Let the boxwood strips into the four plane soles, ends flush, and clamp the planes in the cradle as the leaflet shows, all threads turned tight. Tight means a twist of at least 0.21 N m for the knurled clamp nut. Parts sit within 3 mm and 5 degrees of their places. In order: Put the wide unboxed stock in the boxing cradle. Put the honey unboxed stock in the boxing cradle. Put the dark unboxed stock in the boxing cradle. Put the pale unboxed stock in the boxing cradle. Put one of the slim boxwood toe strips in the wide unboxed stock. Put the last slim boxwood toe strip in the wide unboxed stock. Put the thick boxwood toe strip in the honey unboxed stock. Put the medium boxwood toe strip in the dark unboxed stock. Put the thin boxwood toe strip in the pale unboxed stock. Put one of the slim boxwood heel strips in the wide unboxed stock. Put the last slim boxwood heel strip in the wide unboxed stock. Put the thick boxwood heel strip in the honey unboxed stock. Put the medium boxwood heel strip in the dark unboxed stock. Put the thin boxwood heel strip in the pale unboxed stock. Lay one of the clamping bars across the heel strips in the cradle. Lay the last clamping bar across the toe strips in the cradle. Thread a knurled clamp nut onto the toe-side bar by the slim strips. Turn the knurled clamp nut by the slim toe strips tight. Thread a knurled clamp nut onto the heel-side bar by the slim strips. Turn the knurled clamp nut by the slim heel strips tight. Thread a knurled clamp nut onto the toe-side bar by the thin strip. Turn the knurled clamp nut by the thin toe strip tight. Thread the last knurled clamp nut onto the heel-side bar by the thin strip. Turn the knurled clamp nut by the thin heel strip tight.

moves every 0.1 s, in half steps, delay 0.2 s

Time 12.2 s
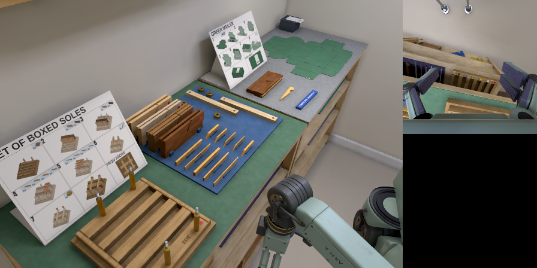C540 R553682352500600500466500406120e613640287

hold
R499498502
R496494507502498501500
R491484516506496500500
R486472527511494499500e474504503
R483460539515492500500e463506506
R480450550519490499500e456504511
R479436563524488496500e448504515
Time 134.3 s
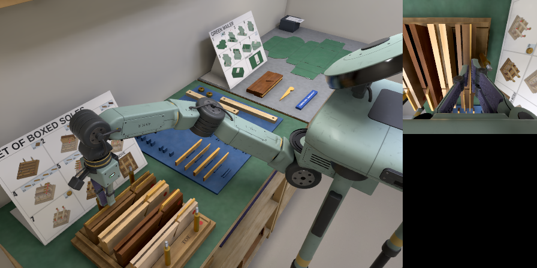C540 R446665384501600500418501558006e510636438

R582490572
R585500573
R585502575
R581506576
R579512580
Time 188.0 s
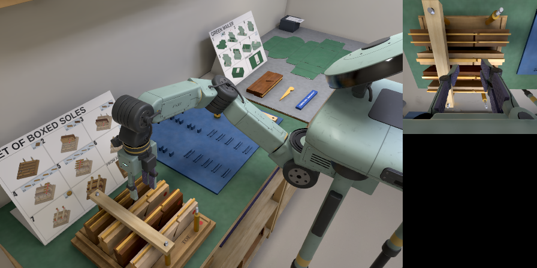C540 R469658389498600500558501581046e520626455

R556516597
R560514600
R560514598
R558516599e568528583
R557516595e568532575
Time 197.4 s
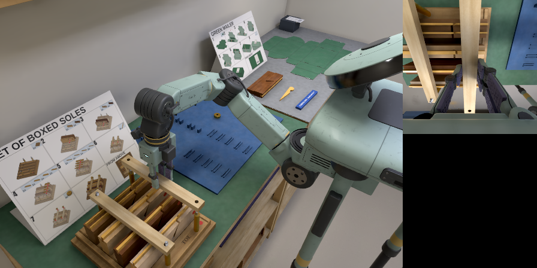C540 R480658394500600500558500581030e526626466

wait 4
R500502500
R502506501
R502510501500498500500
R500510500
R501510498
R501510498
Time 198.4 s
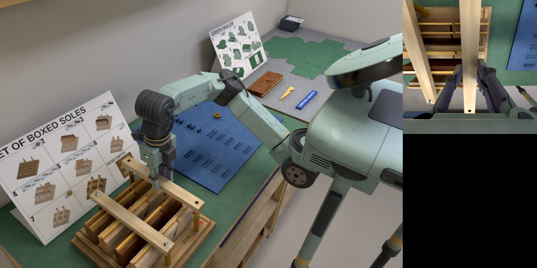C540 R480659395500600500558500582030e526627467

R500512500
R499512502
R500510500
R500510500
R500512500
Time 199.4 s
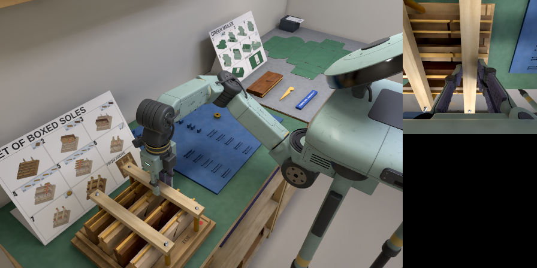C540 R480665394500600500557500582030e525629468

R500508500
hold
R500502500
hold
hold
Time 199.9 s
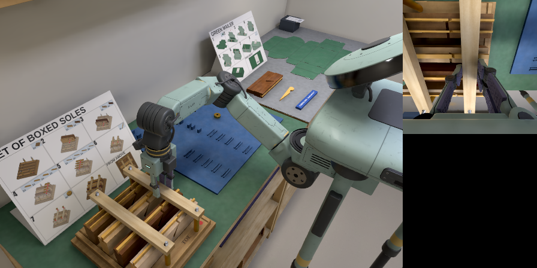C540 R480667394500600500557500582030e525630469

R500500500
hold
hold
hold
R500500500500500500510
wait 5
R500478500
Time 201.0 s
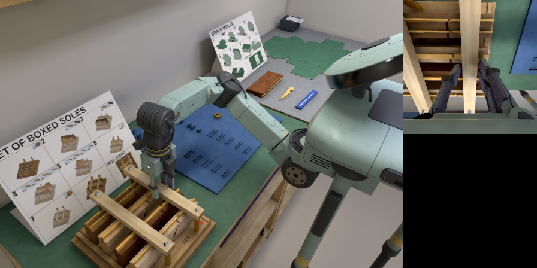C540 R480667394500600500557500582040e525630469

R502458507
R514452533499492502500
R523464567500484500504
R531488592500478500500
R534510601501474498500
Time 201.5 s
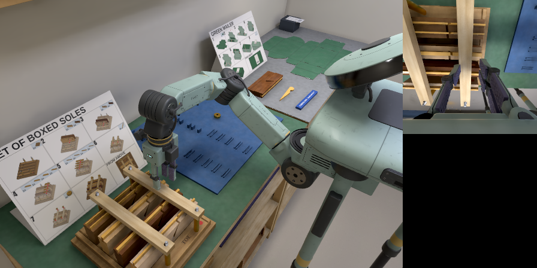C540 R482659399499600500554501584040e527627470

R537522608501474498500e547546586
R537522608501474498500
R535522605500474500500e567532573
R535522605501474498500e583516567
R537522606501474498500e594504557
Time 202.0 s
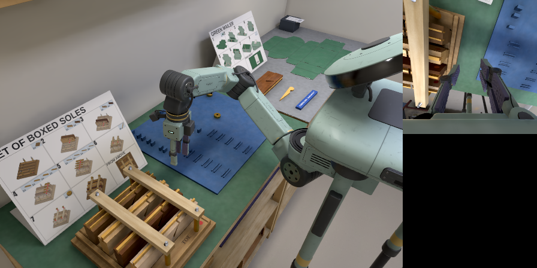C540 R492663429499600499531501595044e544637494

R539522608501472498500e593512553
R537522608502472499500e595512545
R536520603502474499500e595502532
R537522606501474498500e600502528
R535520605500474500500e596502520
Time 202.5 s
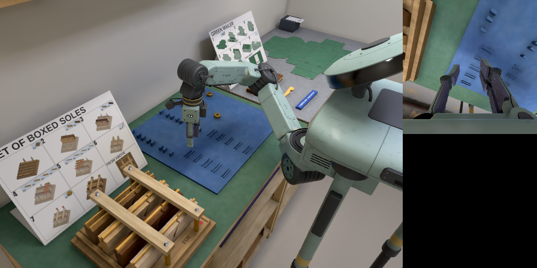C540 R500668454499600500510500600044e564640506

R535522607500474500500e589510516
R536520603502474501500e582508510
R537522606502474501500e577512507
R537520606502474501500e575504500
R537522606501474498500e567506498
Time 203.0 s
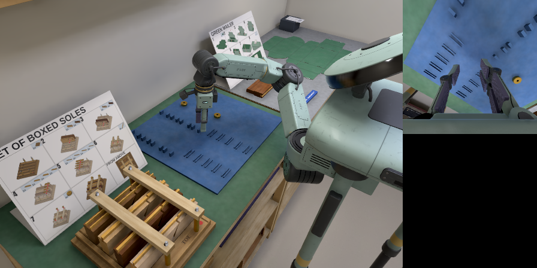C540 R510673482499600499486500599044e588642511

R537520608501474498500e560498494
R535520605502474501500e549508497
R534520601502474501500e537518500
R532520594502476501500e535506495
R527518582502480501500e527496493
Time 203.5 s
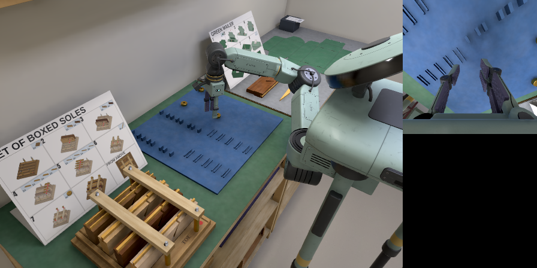C540 R520679510499600499463500593044e605643511

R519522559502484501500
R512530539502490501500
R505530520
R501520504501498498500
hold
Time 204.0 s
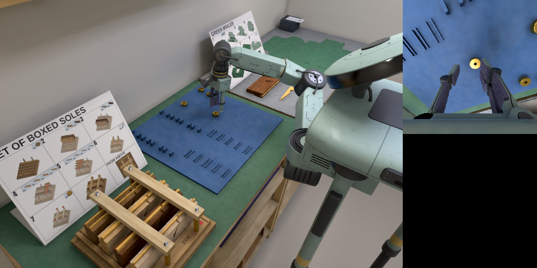C540 R525686527499600500450500587044e612647511

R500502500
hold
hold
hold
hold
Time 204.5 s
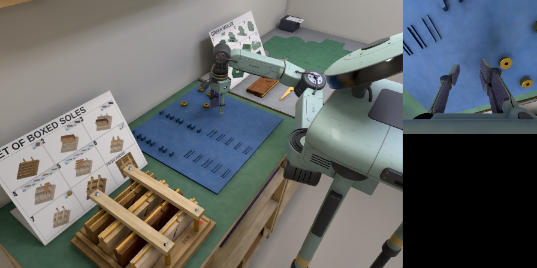C540 R525687527500600500449500586044e612648511

R488498520
R476498541502502501500
R465496559
R459494565
R462494562
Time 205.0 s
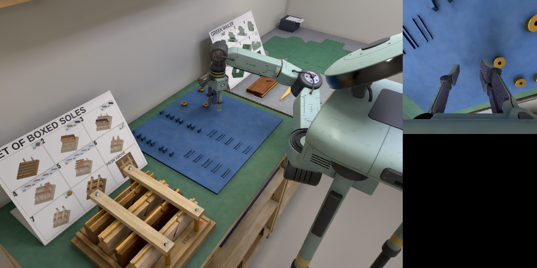C540 R522687533500600500450500587044e609648512

R470496550
R481502532
R489508516
hold
hold
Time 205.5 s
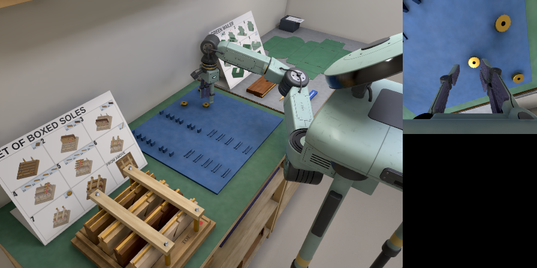C540 R515686545500600500450500587044e596648513

R500500500
hold
hold
R496510505
R493522509
R494528507499500502500
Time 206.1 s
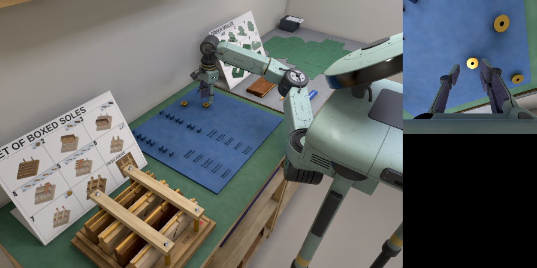C540 R514687546500600500450500587044e596648514

R496524505
R499520502
R500518500
R500516500
R499512502
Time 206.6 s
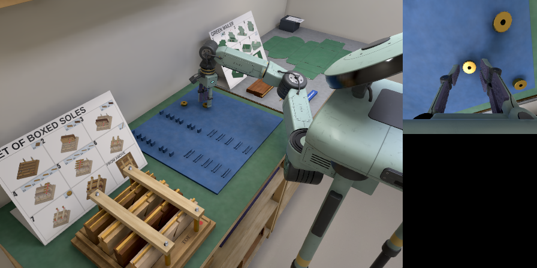C540 R513693547499600500450499587044e596651515

R500508500
R500506500
hold
hold
R500500500500500500475
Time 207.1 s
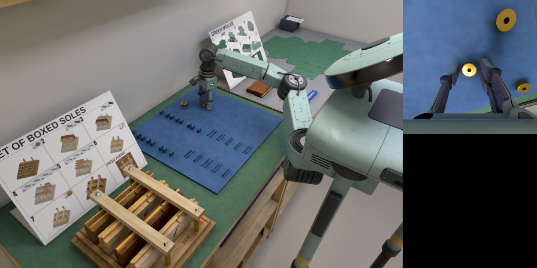C540 R513696547499600500450499587044e596653515

hold
hold
hold
hold
hold
hold
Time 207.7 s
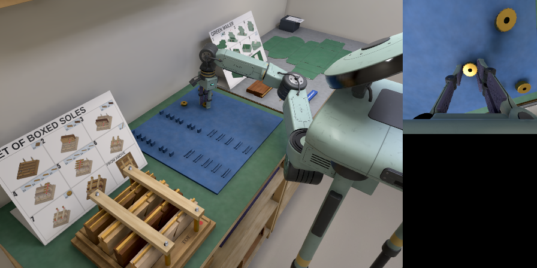C540 R513696547499600500450499587029e596653515

hold
R499480498
R497458489500498500500
R485444463500492500500
R472446436500484500500
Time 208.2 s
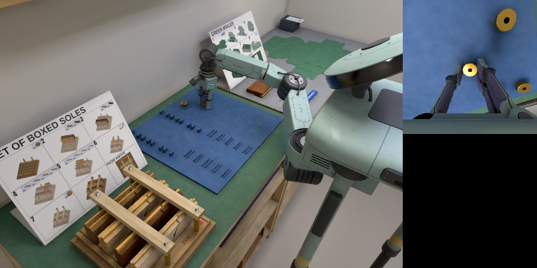C540 R513695547499600500450499587028e596652515

R461458415501478498500
R458470405501476498500
R455474400500476500500
R455474400498476501500
R457474401498476499500
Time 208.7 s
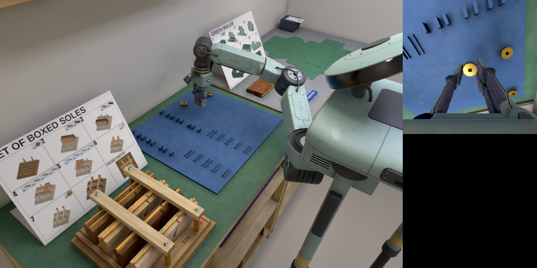C540 R506683530500600501438499578028e592645513

R458474403498476499500
R456474403500476500500
R456476403500476500500
R456476403500476500500
R457474401498474499500
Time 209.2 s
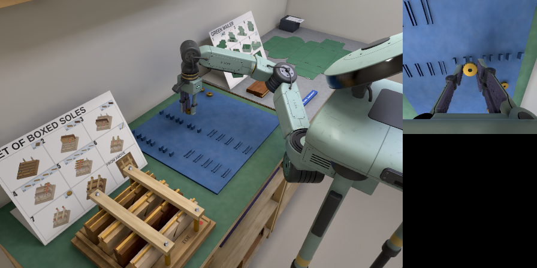C540 R494676504499600501422499563028e581641510

R456474403498476499500
R456474403499476502500
R457474401499476502500
R457474401500476500500
R456474403500476500500
